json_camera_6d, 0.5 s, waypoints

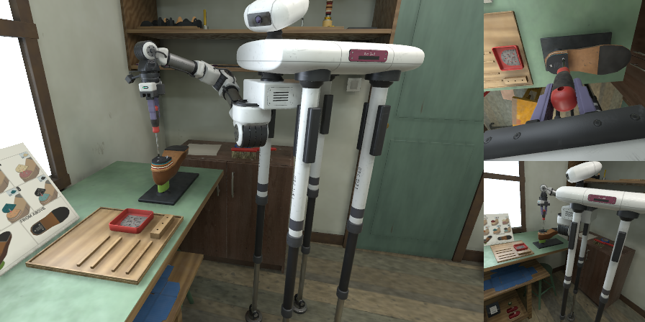R -326 -172 1012, 2 94 35, 3 -35 94, 31. Base. Camera 521, 2 -94 -35
{"arm": {"position": [-0.326, -0.172, 1.012], "rotation": [-0.999, 0.012, 0.035, 0.028, -0.350, 0.936], "gripper": 0.031}, "base": [0.000, 0.000, 0.000]}

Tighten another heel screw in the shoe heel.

{"arm": {"position": [-0.326, -0.169, 1.011], "rotation": [-0.300, -0.303, 0.905, 0.954, -0.094, 0.285], "gripper": 0.022}, "base": [0.000, 0.000, 0.000]}
